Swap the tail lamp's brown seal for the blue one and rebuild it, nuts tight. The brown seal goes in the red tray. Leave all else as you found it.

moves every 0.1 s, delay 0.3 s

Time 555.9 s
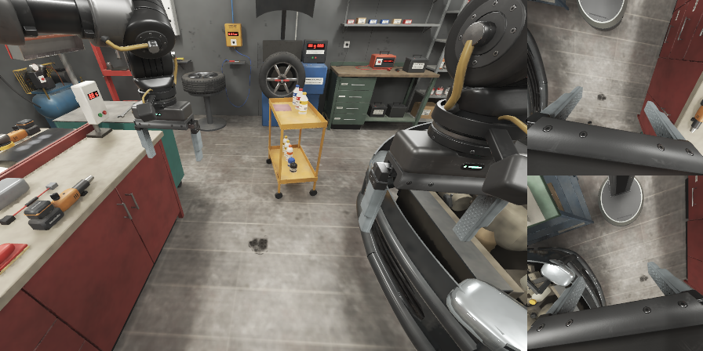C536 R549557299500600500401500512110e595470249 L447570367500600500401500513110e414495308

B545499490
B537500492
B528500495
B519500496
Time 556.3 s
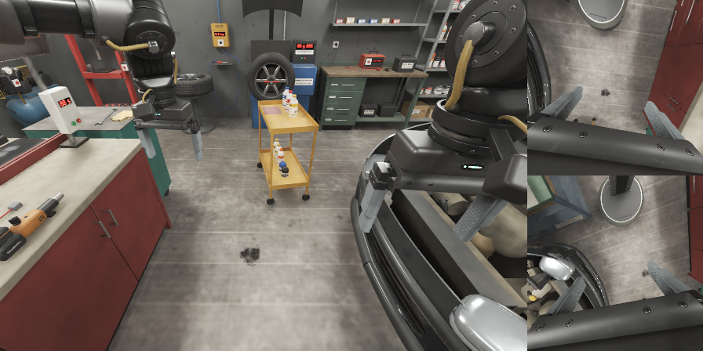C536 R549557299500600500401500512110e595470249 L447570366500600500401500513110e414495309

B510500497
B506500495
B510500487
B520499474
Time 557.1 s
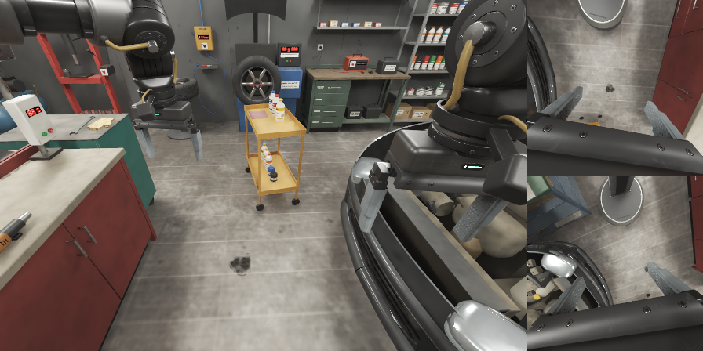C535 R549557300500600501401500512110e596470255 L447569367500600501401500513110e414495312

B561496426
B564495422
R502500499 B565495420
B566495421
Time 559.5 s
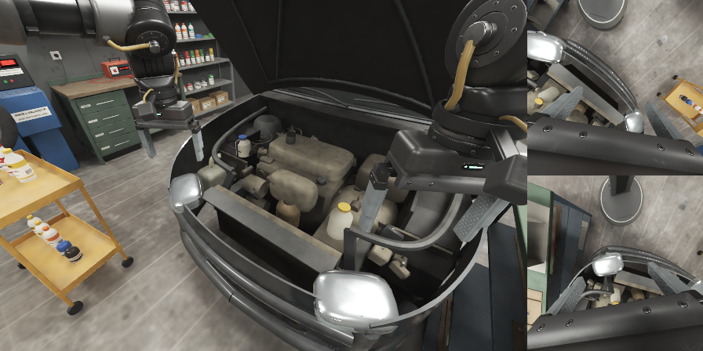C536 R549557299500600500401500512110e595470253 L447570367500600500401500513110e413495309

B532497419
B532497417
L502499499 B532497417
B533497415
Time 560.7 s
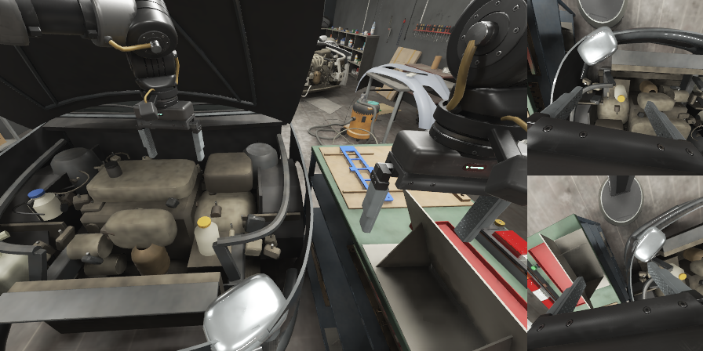C536 R549557299500600500401500512110e595470253 L448570367500600500401500513110e413495308

B520498448
B518499455
L499499498 B515499464
B512499470
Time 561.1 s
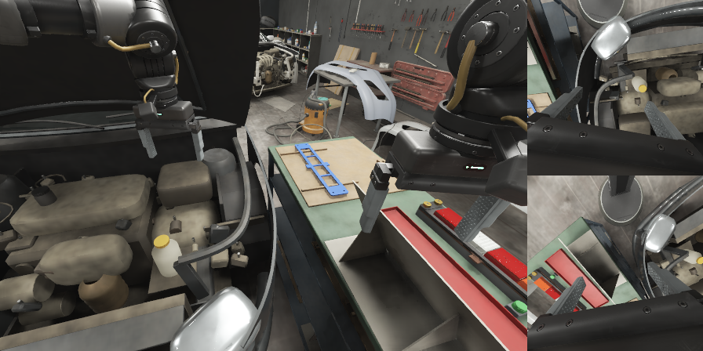C536 R549557299500600500401500512110e595470253 L448570367500600500401500513110e413495309

R498499499 B509499476
B506499483
R498500500 L498500499
B500499493
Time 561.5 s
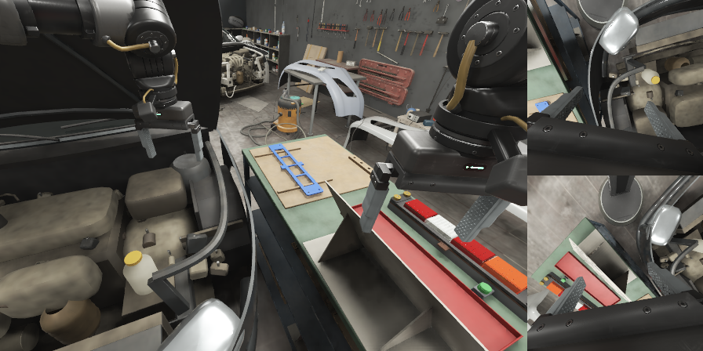C536 R549557299500600500401500512110e595470252 L447570367500600500401500513110e414495311

B499499489
R499499498 B500499479
L502499499 B500499472
R503500500 B500499465
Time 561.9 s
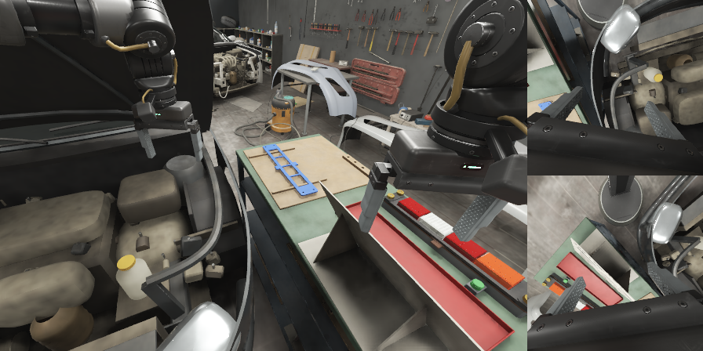C536 R549557299500600500401500512110e596470252 L447570367500600500401500512110e414495312

L504500501 B500499459
B500499450
R501500499 B499499445
B499499439
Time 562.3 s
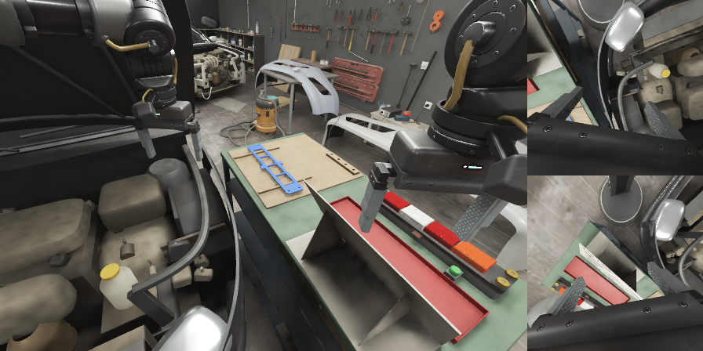C536 R549557299500600500401500512110e595470254 L447570367500600500401500513110e413495311

B499499432
B500499427
L502500500 B499499423
B499499420
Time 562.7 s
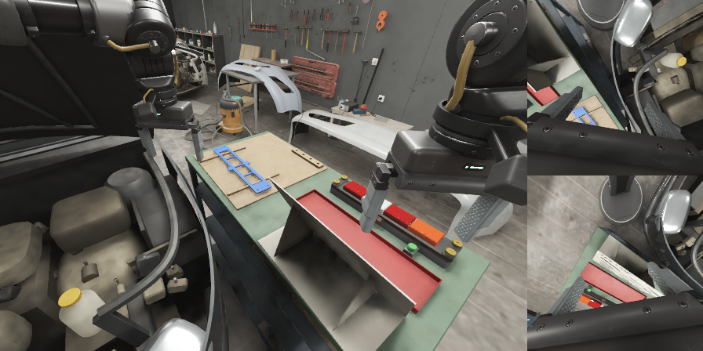C536 R549557299500600500401500512110e595470254 L448570367500600500401500513110e413495310

B499499417
R500499498 L500499499 B499499414
B499499411
B499499411
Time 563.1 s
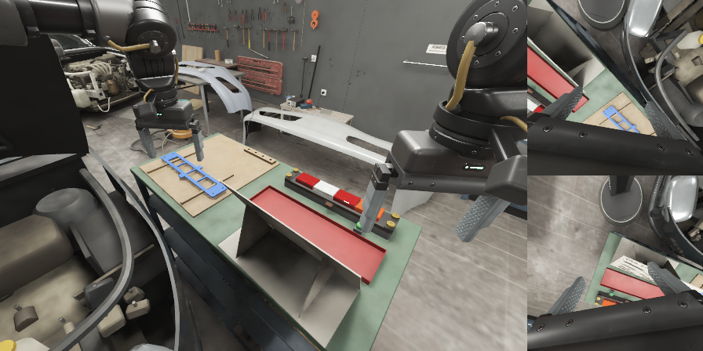C536 R549557299500600500401500512110e595470254 L448570367500600500401500513110e412495309

B499499410
B498499412
B498498412
B498498414
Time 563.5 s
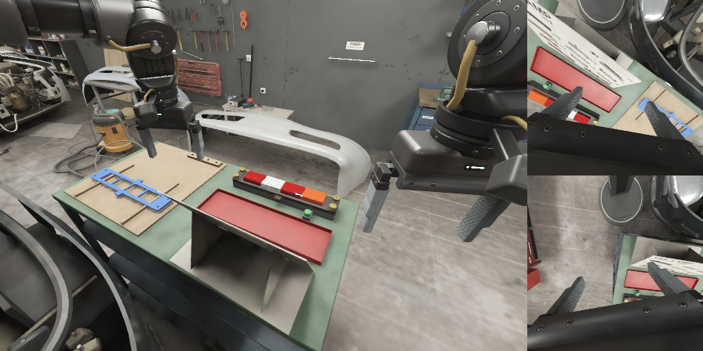C536 R549557299500600500401500512110e595470255 L448570367500600500401500513110e412495310

B498498418
B498498423
B499498425
B499498430
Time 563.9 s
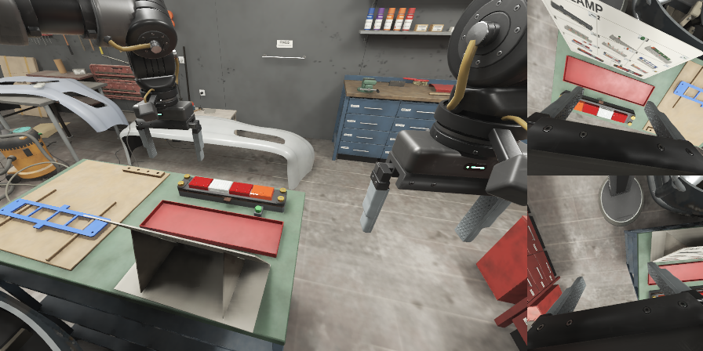C536 R549557299500600500401500512110e595470254 L448570367500600500401500513110e413495310

R499500500 B499498436
B498498443
B499498449
L498500499 B499498455
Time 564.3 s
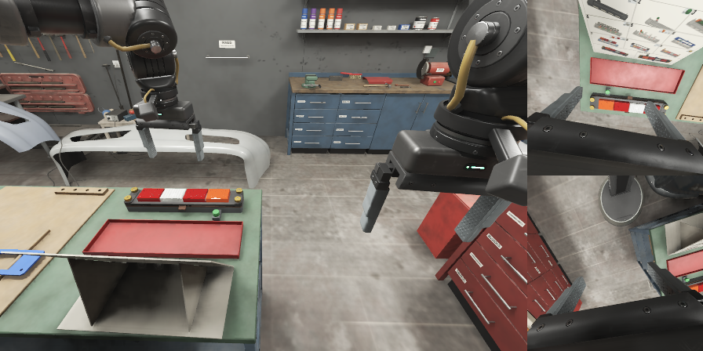C536 R549557299500600500401500512110e595470254 L448570367500600500401500513110e413495310

L498500499 B499498464
B499498473
B500498479
R498500500 B500498487
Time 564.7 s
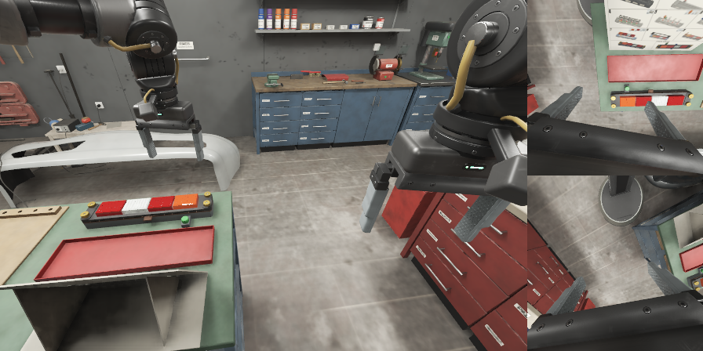C536 R549557299500600500401500512110e595470253 L448570367500600500401500513110e414495312

L498500500
hold
R499499500
hold
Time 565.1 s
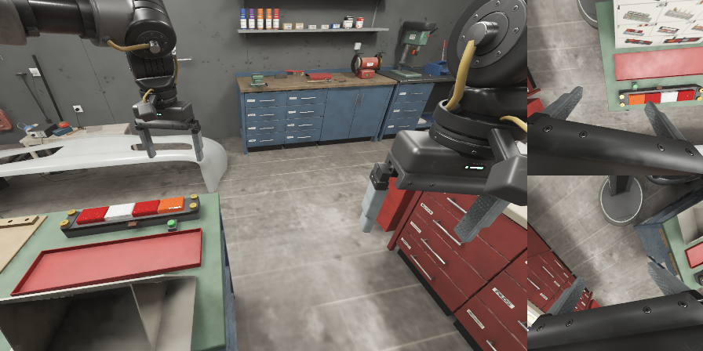C536 R549557299500600500401500512110e596470252 L447570367500600500401500513110e415495312

hold
hold
L491509497500503500486 B500500500
L480519494499505500500
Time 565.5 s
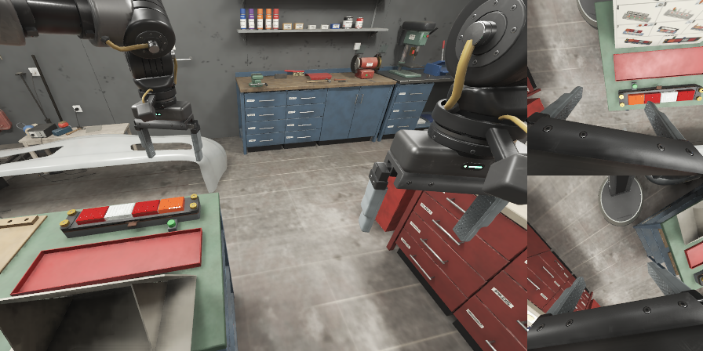C536 R549557299500600500401500512110e596470252 L447570367500600500401500513110e415495312

L465533490499509500500
L456542488499511500500
L451548486499513500500
L450549485498514500500
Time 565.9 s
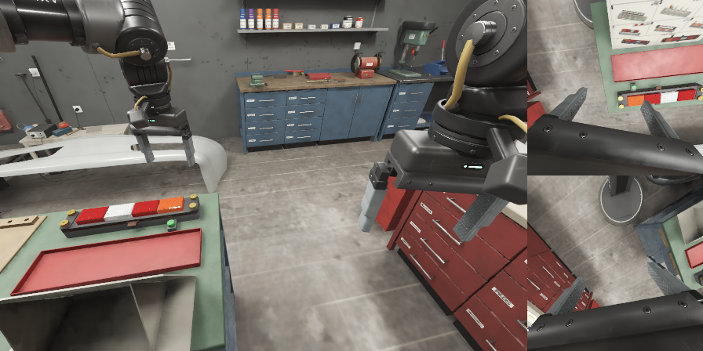C536 R549557299500600500401500512110e595470252 L441576365500600499402500518096e407498312

L449548485498514501500e456530494
L448546485499514501500
L446544485499514501500e457534490
L444541485499514501500e459534487
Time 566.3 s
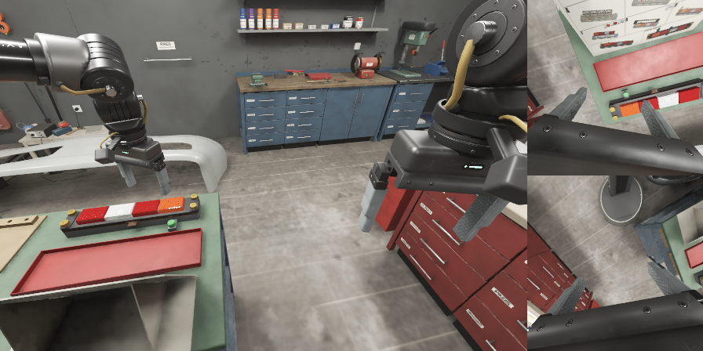C536 R549557299500600500401500512110e596470252 L425592360500600498406500533096e395505311

L440537486499514501500e463531485
L438534486499514501500e464531481
L437529486499514501500e467528479
L436526486499514501500e471525479
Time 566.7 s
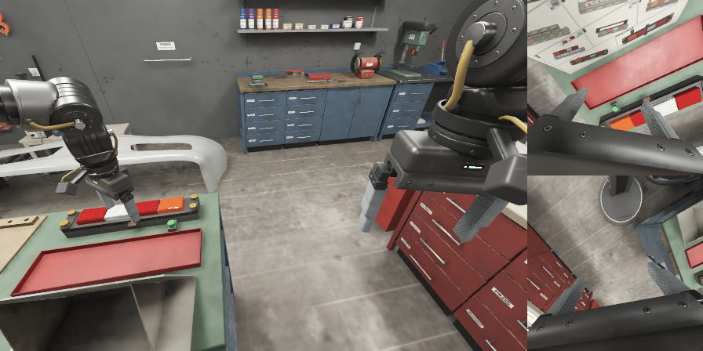C536 R549557299500600500401500512110e596470252 L404609355498600496413500550096e379518308

L434521488499513502500e474524479
L432518488499513502500
L432516488499514502500e479523480
L431515488499514502500e483521483
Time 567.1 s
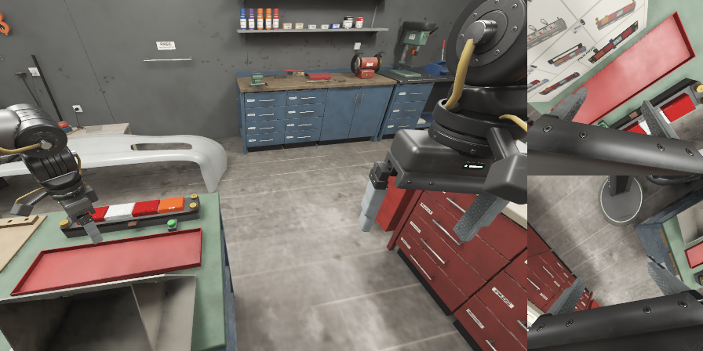C536 R549557299500600500401500512110e596470252 L380619350497600495424501565096e366528300

L432515487499514502500e485522484
L431515486499514502500e488520486
L433515482500514502500e488520486
L434515478500514502500e489518486
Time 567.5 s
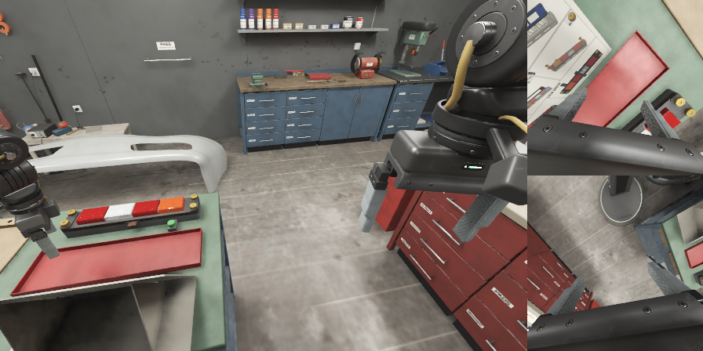C536 R549557299500600500401500512110e596470252 L355626346494600494437501577096e358537293

L438514474500514502500e489518484
L443514472500513502500e490517484
L447513469500513502500e490518483
L451513466500512502500e490516481
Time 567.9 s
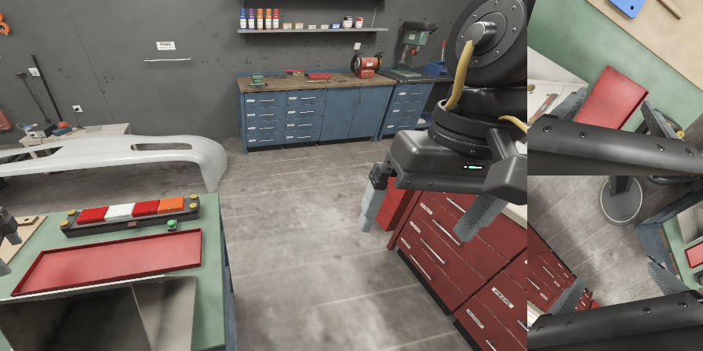C536 R549557299500600500401500512110e596470252 L329632338492600495452500588096e353545287

L454513463500512502500e490514479
L457513461500512502500e492516479
L461512461500512502500
L465511462500510502500
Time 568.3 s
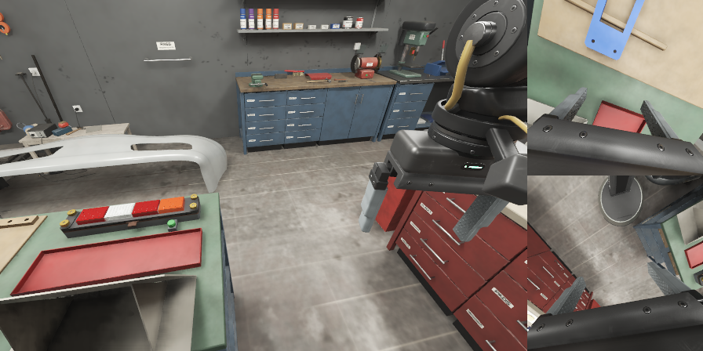C536 R549557299500600500401500512110e596470252 L310637326489599496467500594096e349551281

L475510473500507501500
L486509485500504501500
L496505496
L500502499
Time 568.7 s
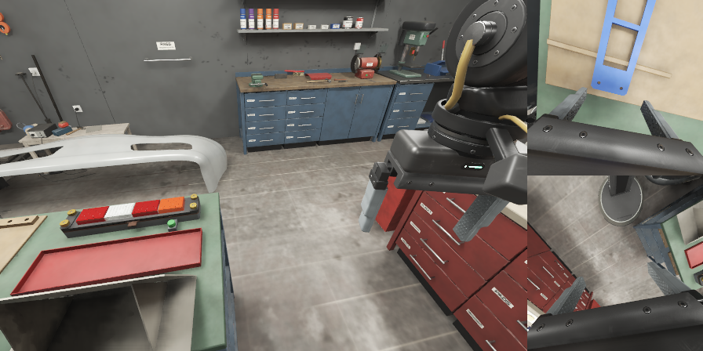C536 R549557299500600500401500512110e596470252 L295642312487599498481500598096e346556273

hold
hold
hold
L500508501
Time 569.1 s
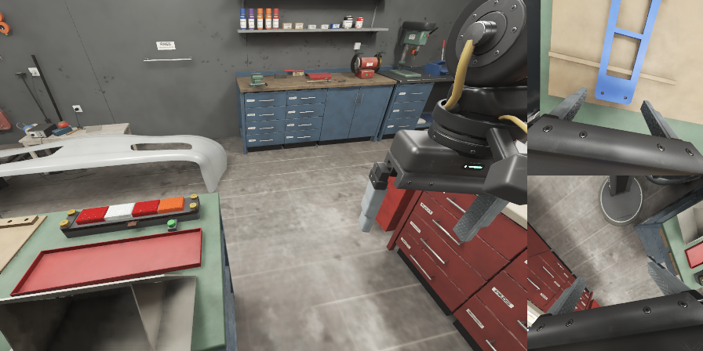C536 R549557299500600500401500512110e596470252 L293644309486599498483500599096e345557271

L500517501
L501525501
L501526501
L500522501
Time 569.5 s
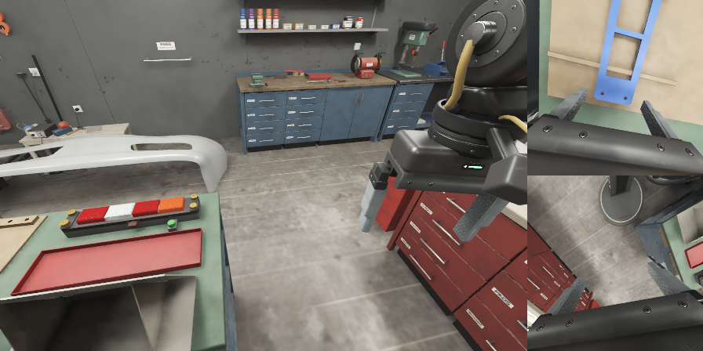C536 R549557299500600500401500512110e596470252 L293645310486599498483499599096e346557272

L500516500500500500500
L500508500
hold
hold
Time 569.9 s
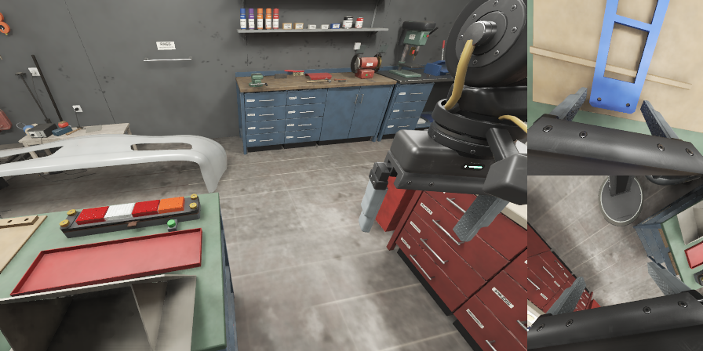C536 R549557299500600500401500512110e596470252 L293654310486599498483500599096e347561275

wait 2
L500500499500500500460
L500500499500500500460
L501500500500500500460
L501500500500500500460
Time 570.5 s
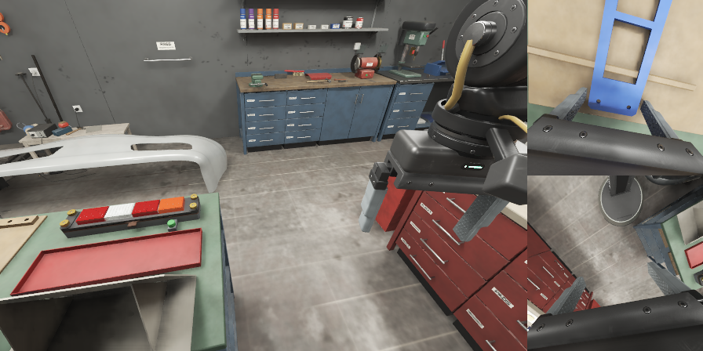C536 R549557299500600500401500512110e596470252 L293656310486599498483500599096e347562276

L501500500500500500490
L500500500500500500490
L500500500500500500490
hold
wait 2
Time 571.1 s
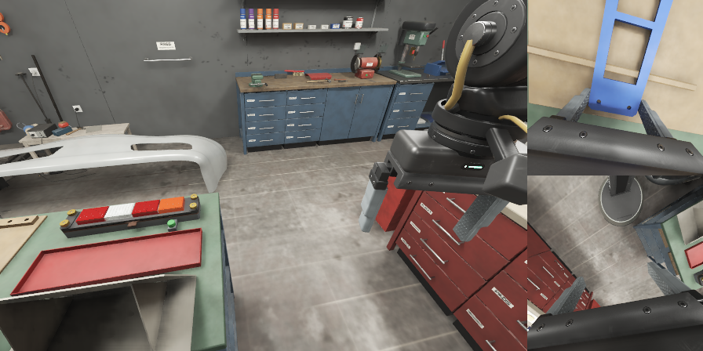C536 R549557299500600500401500512110e596470252 L293656310486599498483500599083e347562275

hold
L501488501
L504477505
L515472518
L528477532
L538486544
L543494550
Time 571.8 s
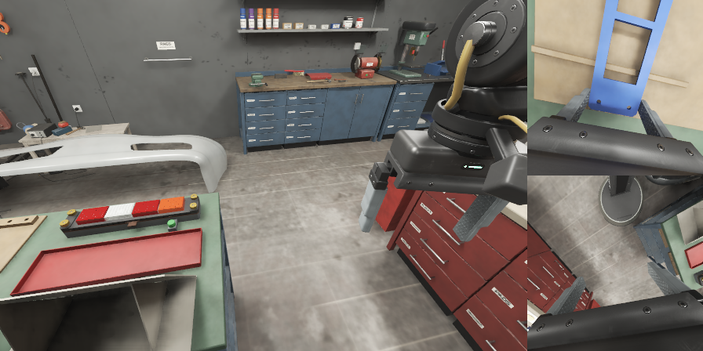C536 R549557299500600500401500512110e596470252 L294651311487599498483500599083e347560274

L547499550
L549500547
L553499542500500500500
L556499536
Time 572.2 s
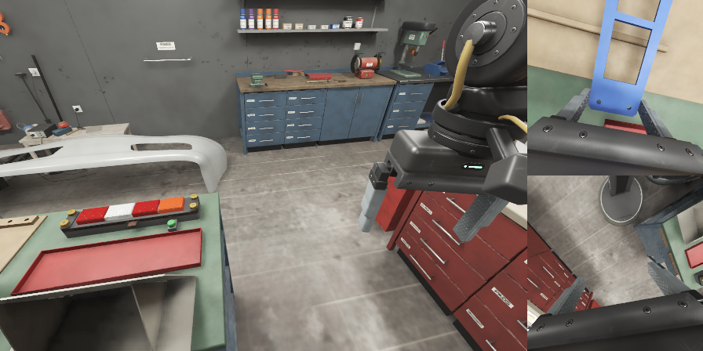C536 R549557299500600500401500512110e596470252 L308646327487599498483500599083e349557280

L561499530
L563499525
L565499519
L565499516500500500500
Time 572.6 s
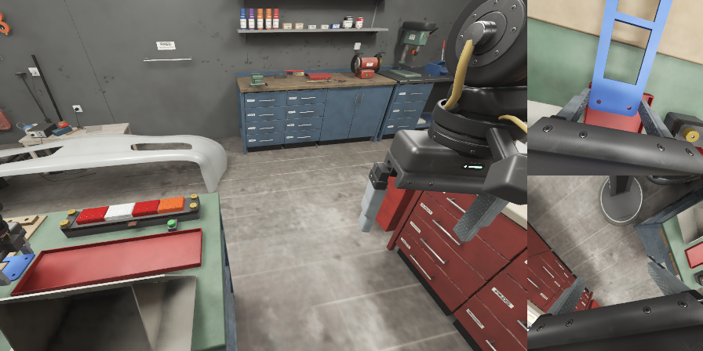C536 R549557299500600500401500512110e596470252 L328646342487599497482500598083e354556289

L567500514
L567500513e516494523
L567500513e520492527
L567499513e525490530
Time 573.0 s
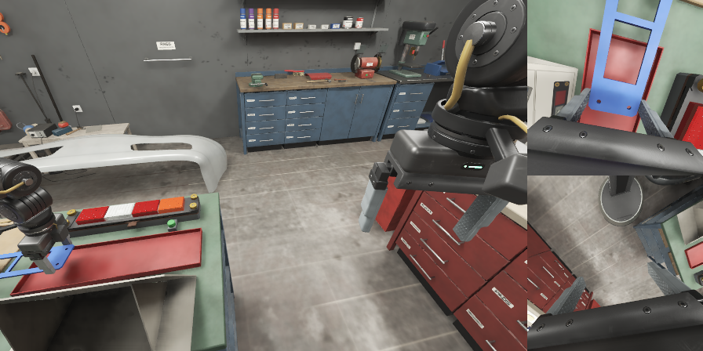C536 R549557299500600500401500512110e596470252 L352646350486599497482500598083e357556295

L567499514e528491532
L567499513e532491533
L567499514e538489535
L566500513e542492535
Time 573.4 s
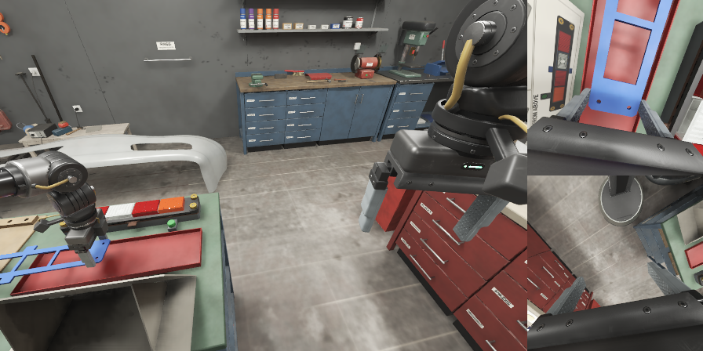C536 R549557299500600500401500512110e596470252 L377646354487599497482500598083e364554304

L566499513e544495533
L567499513e546497531
L567499513e551495530
L565499514e554495528
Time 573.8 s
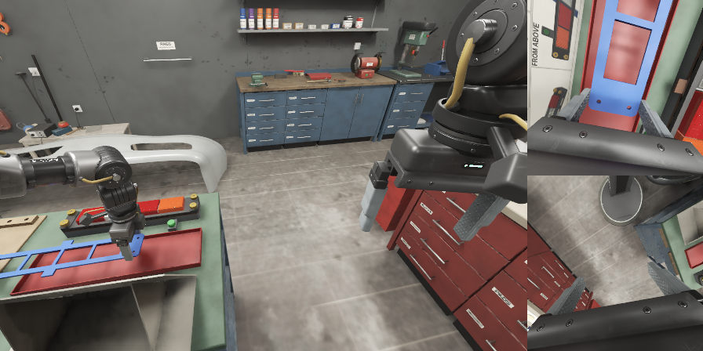C536 R549557299500600500401500512110e596470252 L402646360487599497482500598083e377550317

L560502512500500501500e552499524
L551506510
L532510505
L514511503
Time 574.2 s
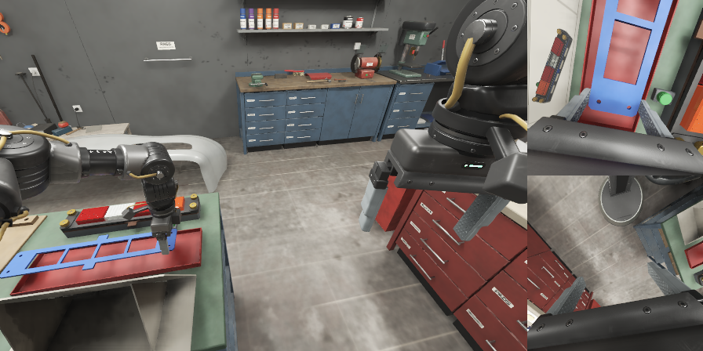C536 R549557299500600500401500512110e596470252 L430646365487599497482500598083e400549330

L501508500
hold
hold
L500500500
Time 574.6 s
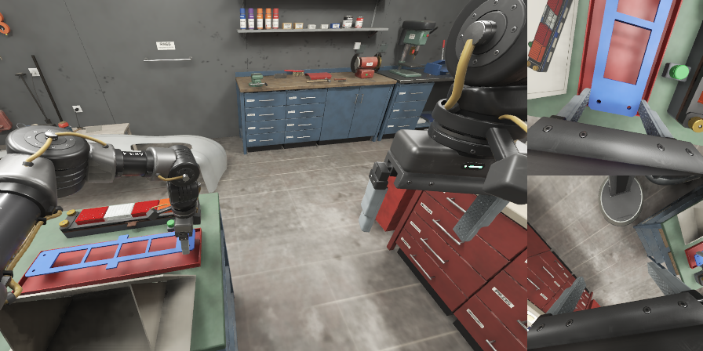C536 R549557299500600500401500512110e595470252 L438650366487599497482500598083e407551333

hold
hold
hold
L499510499
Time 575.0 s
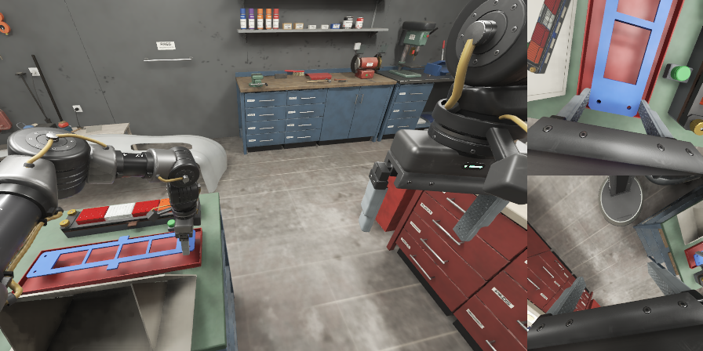C536 R549557299500600500401500512110e596470252 L438650366487599497482500598083e408552333

L499520499
L500525499
L500519501
L500511501
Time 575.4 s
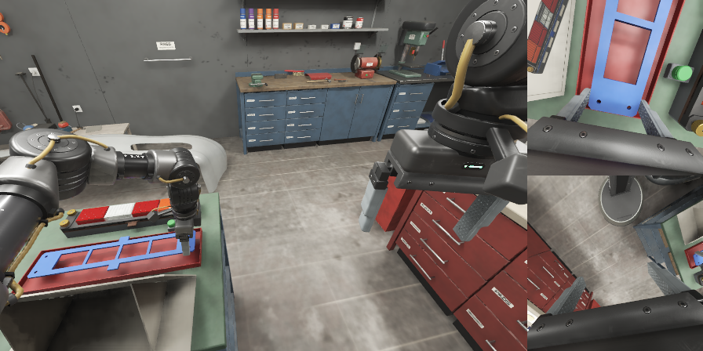C536 R549557299500600500401500512110e596470252 L438652366487599497482500598083e408553333

hold
hold
hold
hold
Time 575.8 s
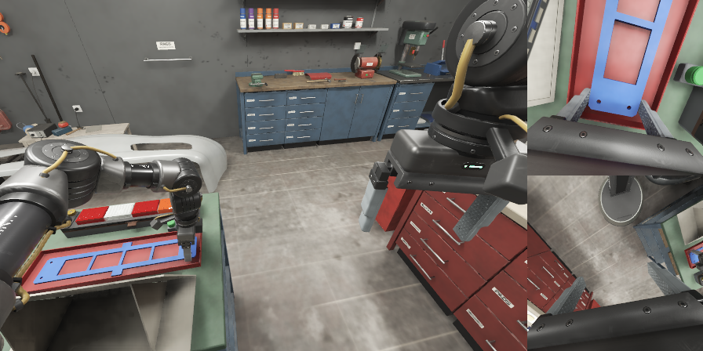C536 R549557299500600500401500512110e596470252 L438659366486599497481500598083e409558333

L500500500500500500511
hold
hold
hold
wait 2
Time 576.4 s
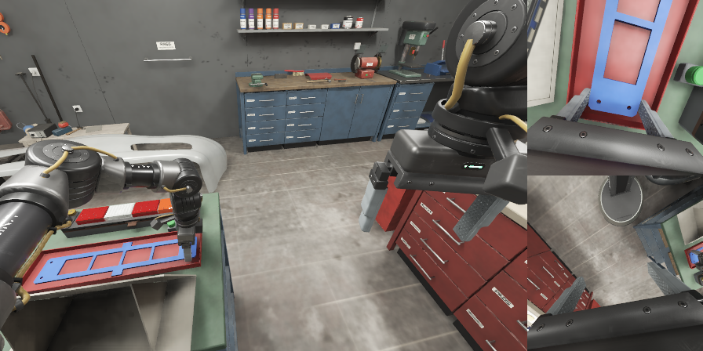C536 R549557299500600500401500512110e596470252 L438659366486599497482500598083e409558333

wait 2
L500494499
L500484499
L500470500
L500457500e494469497
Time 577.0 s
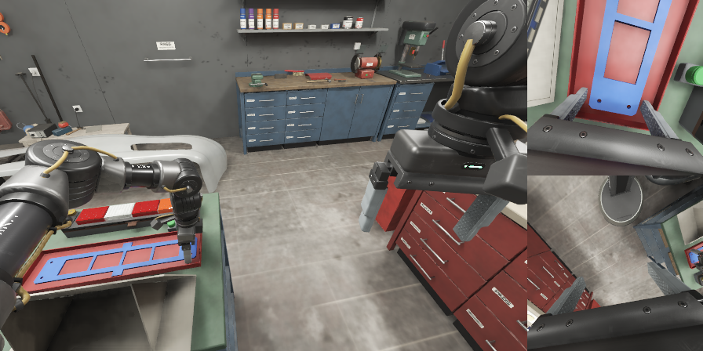C536 R549557299500600500401500512110e596470252 L438659367486599497482500598094e409558333

L501446500e497457496
L502438498e499450494
L508433496e502444491
L515432493500500499500e506444489
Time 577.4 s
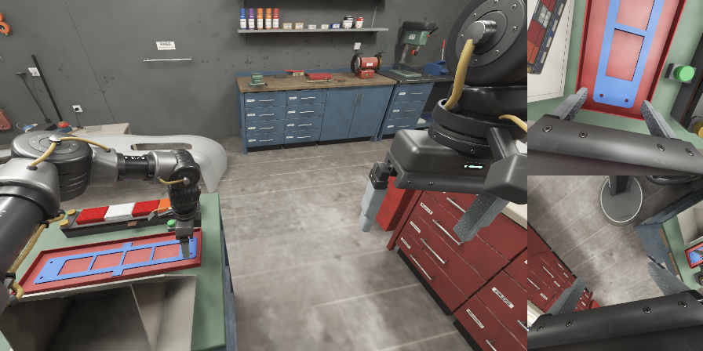C536 R549557299500600500401500512110e596470252 L438650366487599498482500598094e408552333

L525436489500500498500e512446488
L535441485500500497500e516451488
L544449480500500497500e520460490
L551456477500500496500e524463490
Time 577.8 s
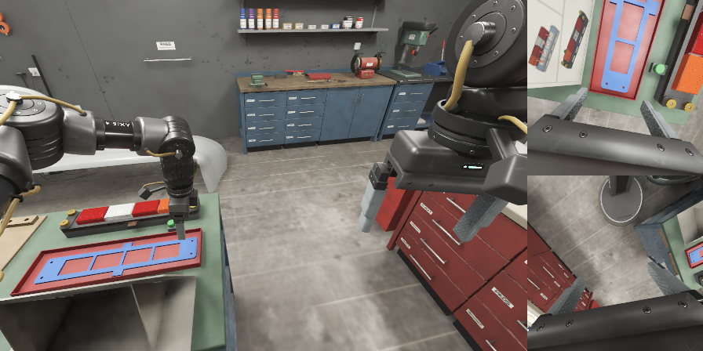C536 R549557299500600500401500512110e596470252 L441626365487599498482500598094e408532330

L554462476500500496500e527467490
L557463475500500495500e528470490
L557464475500500495500
L555465475500500495500
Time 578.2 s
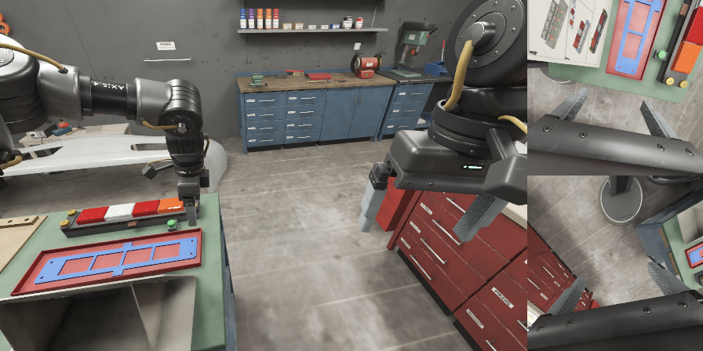C536 R549557299500600500401500512110e596470252 L455606359491600499482499598094e414516326

L548469479501500496500
L536477483500500497500
L522486490500500498500
L510494496
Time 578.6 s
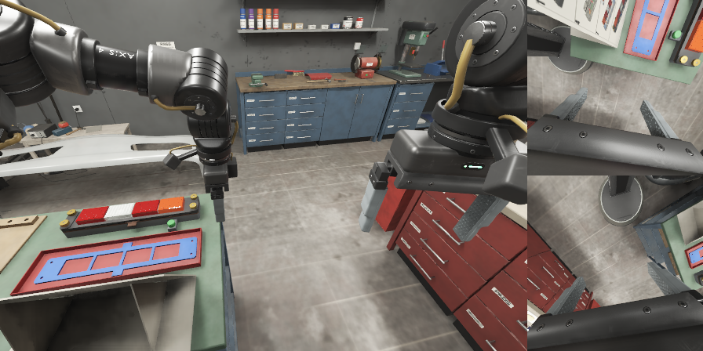C536 R549557299500600500401500512110e596470252 L476592349497600500482500598094e425506322

L503498499
hold
hold
hold
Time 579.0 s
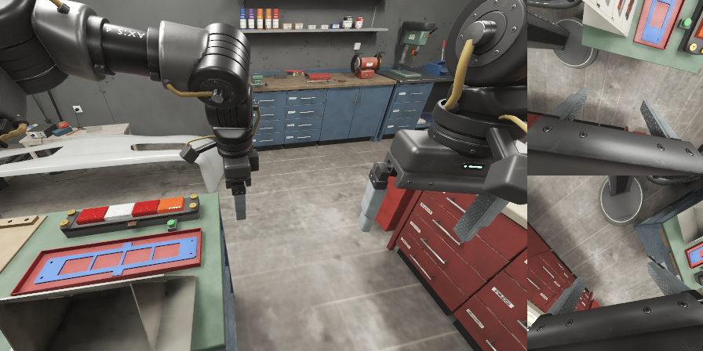C536 R549557299500600500401500512110e596470252 L486586345499600500482500598094e430503321

B500500496
B500500488
B500500478
B500500469
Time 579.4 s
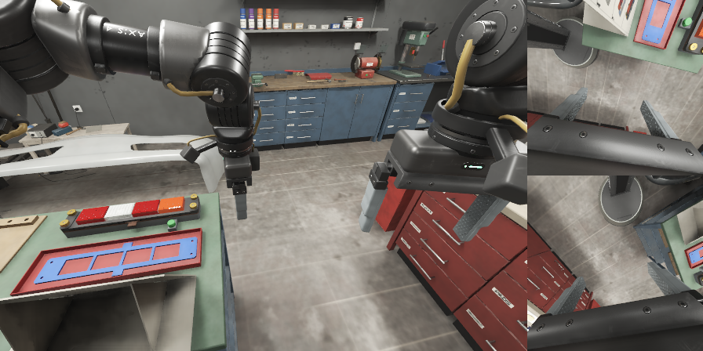C536 R549557299500600500401500512110e596470252 L487585344500600500482500598094e431503321

L502500500 B500500461
R502500499 B500500453
B500500445
B500500438
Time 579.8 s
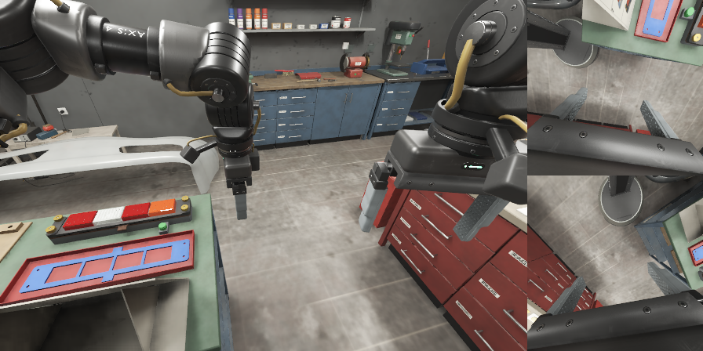C536 R549557299500600500401500512110e596470252 L487586344500600500482500598094e431503320

L501500499 B500500432
R501500499 B500500427
B500500422
B500500419
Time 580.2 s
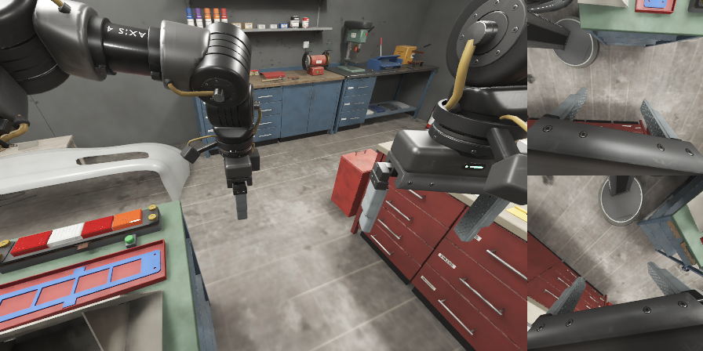C536 R549557299500600500401500512110e596470252 L487586345500600500482500598094e431503320

L501499500 B500500415
B500500413
B500500411
L500500499 B500500413
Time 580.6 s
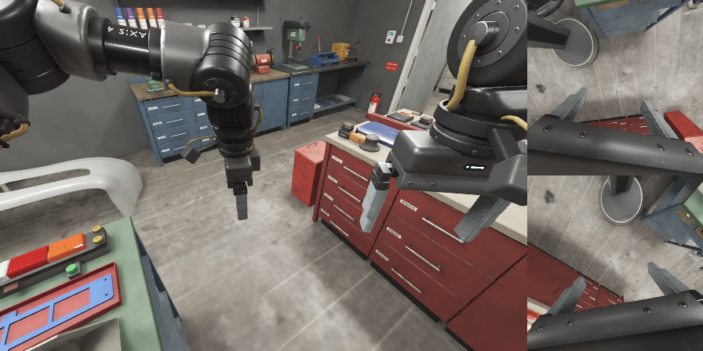C536 R549557299500600500401500512110e596470252 L487586344500600500482500598094e431503320

B500500413
B500500414
B500500418
B500500422
